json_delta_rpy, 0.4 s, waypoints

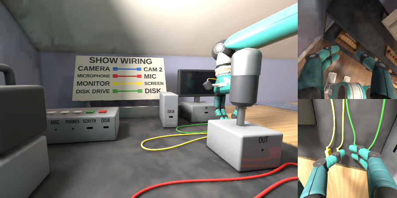R 488 -432 814, -20 1 -98, 98 -8 -20, 11, tips 0 -13 145, 12 12 146, -12 17 148. L 237 236 547, 68 -18 -72, 23 -87 44, 40, tips 0 29 145, 12 -28 146, -12 -28 146. Base. Camera 178 -32 937, 93 -35 -12, -35 -94 0

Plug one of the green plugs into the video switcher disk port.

{"right": {"position": {"x": 7.2, "y": -7.2, "z": 10.8}, "rotation": {"roll": -2.7, "pitch": -11.0, "yaw": 0.5}, "grip": 0.24, "thumb": {"thumb_x": 0.0, "thumb_y": -11.4, "thumb_z": 0.0}, "index": {"index_x": 0.0, "index_y": 11.3, "index_z": 0.0}, "middle": {"middle_x": 0.0, "middle_y": 6.5, "middle_z": -1.8}}, "left": {"position": {"x": 0.4, "y": -0.1, "z": 0.3}, "rotation": {"roll": 0.1, "pitch": 0.0, "yaw": -0.1}, "thumb": {"thumb_x": 0.0, "thumb_y": -0.1, "thumb_z": -0.5}, "index": {"index_x": 0.0, "index_y": 0.8, "index_z": 0.0}, "middle": {"middle_x": 0.0, "middle_y": 0.0, "middle_z": 0.4}}, "base": {"forward": -0.3, "left": -0.1, "turn_left": 0.0}}
